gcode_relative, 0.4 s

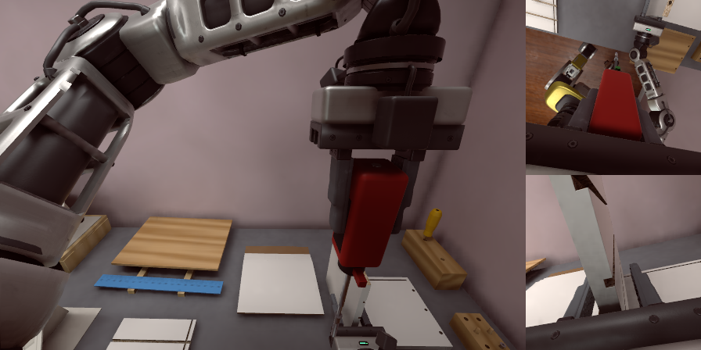R 529 60 845, 86 51 0, 51 -86 0, 45. L 325 55 1232, -14 -8 -99, 51 -86 0, 42. Base. Head 31 27. Camera 119 48 1370, 77 46 -45, 52 -86 0

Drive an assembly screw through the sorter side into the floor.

T1 G91 G1 X0.2 Y0.3 Z0.1 A0.0 B0.0 C0.0 S5.0
T2 G91 G1 X0.0 Y0.0 Z0.0 A0.0 B0.0 C0.0 S31.7
